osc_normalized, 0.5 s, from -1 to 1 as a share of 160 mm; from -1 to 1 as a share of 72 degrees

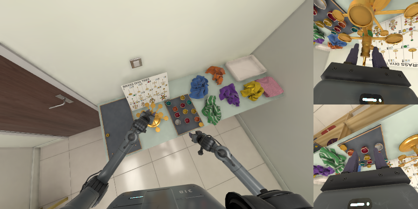R 266 -300 190, 35 1 -94, 0 100 1, 46. L 455 11 251, 58 -33 -74, 50 87 0, 41. Base. Head -6 69. Camera 216 -6 1033, 36 -4 -93, -10 -99 0

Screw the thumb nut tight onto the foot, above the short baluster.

[0.000, 0.000, 0.000, 0.000, 0.000, 0.000, 0.03, -0.236, 0.173, 0.139, 0.004, 0.010, 0.017, 0.13, 0.000, 0.000, 0.000, 0.000, 0.000]
